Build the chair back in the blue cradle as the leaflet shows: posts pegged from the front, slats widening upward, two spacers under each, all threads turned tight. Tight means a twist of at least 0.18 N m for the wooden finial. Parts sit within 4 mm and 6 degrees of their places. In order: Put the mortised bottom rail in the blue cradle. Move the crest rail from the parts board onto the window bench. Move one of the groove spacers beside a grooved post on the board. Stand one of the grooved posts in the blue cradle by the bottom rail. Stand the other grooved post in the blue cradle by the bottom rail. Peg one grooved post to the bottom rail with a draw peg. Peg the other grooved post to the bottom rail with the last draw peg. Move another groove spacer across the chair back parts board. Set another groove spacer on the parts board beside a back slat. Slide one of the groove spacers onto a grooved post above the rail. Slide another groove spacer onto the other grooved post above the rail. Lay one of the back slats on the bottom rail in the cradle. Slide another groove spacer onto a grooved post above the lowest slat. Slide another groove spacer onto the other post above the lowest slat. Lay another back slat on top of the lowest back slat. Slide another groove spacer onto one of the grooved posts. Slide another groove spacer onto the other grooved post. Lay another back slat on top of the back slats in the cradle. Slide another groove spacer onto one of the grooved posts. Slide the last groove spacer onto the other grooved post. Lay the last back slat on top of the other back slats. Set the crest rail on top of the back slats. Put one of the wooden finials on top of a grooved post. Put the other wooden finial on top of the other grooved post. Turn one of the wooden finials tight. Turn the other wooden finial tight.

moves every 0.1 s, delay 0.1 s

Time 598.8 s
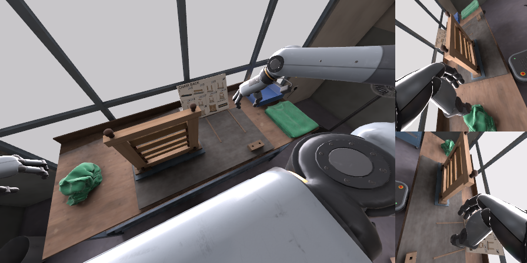C555 R557605358522597510403520516050t517513623i527580624m506580625r487540566e612524282 L368605273480598496437484424050t517486623i527420625m506420624r487460567e387523183 E476555

R519505500502494501500 L488504487500496502500e506500491
L494502495e502500497
hold
hold
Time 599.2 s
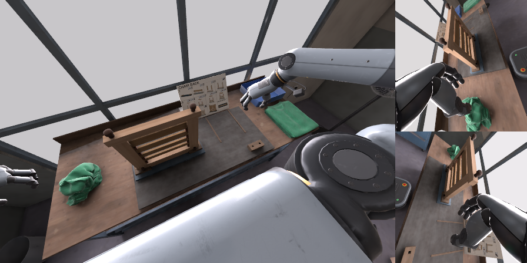C555 R564607358519597513402518509050t517513623i527580624m506580625r487540566e613525277 L363607268478597495442483421050t517486623i527420625m506420624r487460567e390522178 E476555

hold
hold
R501500500
hold
hold
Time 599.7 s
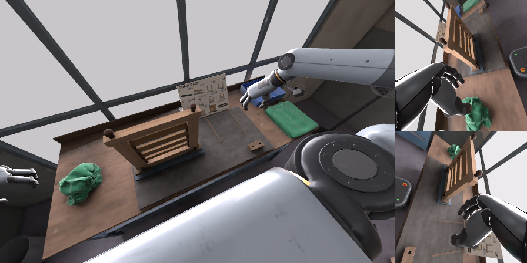C555 R564607358519597513402518509050t517513623i527580624m506580625r487540566e613525277 L363607268478597495442483421050t517486623i527420625m506420624r487460567e390522178 E476555

hold
hold
hold
hold
